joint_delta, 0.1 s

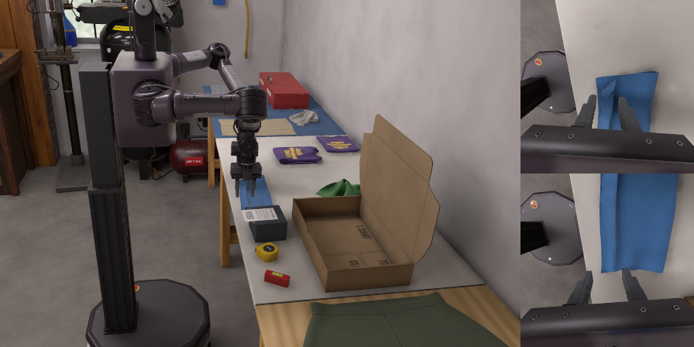R joints 96 16 -121 104 -60 0 86, 392 -43 60, -2 0 -100, 100 0 -2, 46. L joints 97 36 -123 109 -61 -3 -119, 417 160 61, -1 0 -100, 99 -15 -1, 34. Torso joints 765. Base. Camera 157 -1594 902, 17 89 -43, 99 -17 4

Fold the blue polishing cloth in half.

L506481493488508505416485
